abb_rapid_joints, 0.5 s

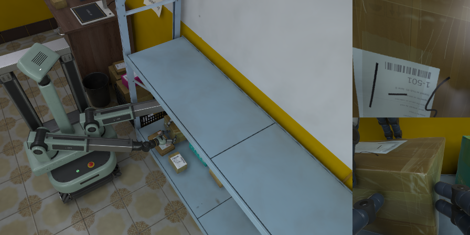R joints -65 76 270 86 -32 -4, 305 670 103, -13 96 -25, 99 13 0, 59, tips 0 -41 146, 12 35 147, -12 36 147. L joints 73 93 201 0 -94 13, 236 762 121, 0 -1 -100, -8 -100 0, 126, tips 0 83 140, 12 -90 136, -12 -89 136. Torso joints 22. Camera 1366 12 1807, -54 35 -77, 53 85 2
T_ROB_R: MoveAbsJ [-64.6,76.0,269.6,85.6,-32.0,-3.9], vmax, fine, tool0;
T_ROB_R: g_MoveTo 58.9;
T_ROB_R: Set_thumb [0.0,-40.6,145.9];
T_ROB_R: Set_index [11.5,34.6,146.7];
T_ROB_R: Set_middle [-11.5,36.1,146.9];
T_ROB_L: MoveAbsJ [72.5,93.4,201.2,0.1,-93.5,12.9], vmax, fine, tool0;
T_ROB_L: g_MoveTo 126.1;
T_ROB_L: Set_thumb [0.0,83.1,139.9];
T_ROB_L: Set_index [11.5,-90.3,135.7];
T_ROB_L: Set_middle [-11.5,-88.9,136.1];
Set_torso [21.7];

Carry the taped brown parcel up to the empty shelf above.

T_ROB_R: MoveAbsJ [-63.5,85.0,237.5,73.3,-36.5,10.7], vmax, fine, tool0;
T_ROB_R: g_MoveTo 43.0;
T_ROB_R: Set_thumb [0.0,-32.8,144.7];
T_ROB_R: Set_index [11.5,31.7,145.5];
T_ROB_R: Set_middle [-11.5,31.3,145.7];
T_ROB_L: MoveAbsJ [72.0,104.0,189.0,0.3,-103.9,15.2], vmax, fine, tool0;
T_ROB_L: Set_thumb [0.0,64.1,146.9];
T_ROB_L: Set_index [11.5,-70.3,144.7];
T_ROB_L: Set_middle [-11.5,-67.9,145.1];
